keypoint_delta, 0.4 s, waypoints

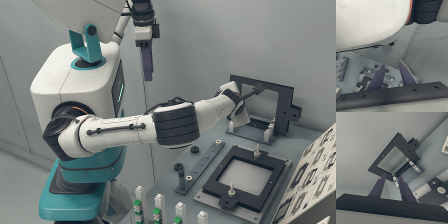R 201 687 1098, 28 54 79, 28 74 -61, 46. L -98 559 1123, 0 100 0, 2 0 100, 48. Base. Camera 828, -3 53 84, 100 6 0

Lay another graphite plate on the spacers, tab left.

R516513536557422494526448532 L499500500501500500501499500 B500500500
